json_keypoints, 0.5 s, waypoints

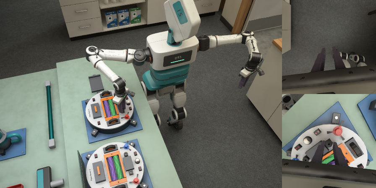R 247 -430 116, 0 0 -100, 69 -73 0, 29. L 382 399 207, 0 0 -100, 32 -95 0, 25. Base. Camera 1210 -604 1440, -61 20 -77, 31 95 -1
{"right": {"points": [246.4, -430.1, 236.3, 229.7, -412.0, 116.3, 263.5, -447.9, 116.4]}, "left": {"points": [382.6, 398.6, 327.4, 389.7, 377.3, 207.4, 375.1, 420.0, 207.4]}, "base": [0.0, 0.0, 0.000]}

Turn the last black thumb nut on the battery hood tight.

{"right": {"points": [243.6, -428.1, 246.9, 233.8, -427.4, 126.9, 254.1, -428.3, 126.9]}, "left": {"points": [382.3, 398.9, 327.4, 389.7, 377.3, 207.4, 375.1, 420.1, 207.3]}}
